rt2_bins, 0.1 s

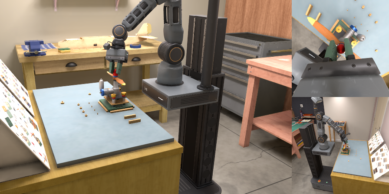R 395 45 197, 28 32 -91, 76 -65 0, 23. Base. Camera 852 1285 550, -42 -84 -34, -90 44 2

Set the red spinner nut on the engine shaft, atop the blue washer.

0 128 128 128 128 128 128 151 128 128 128
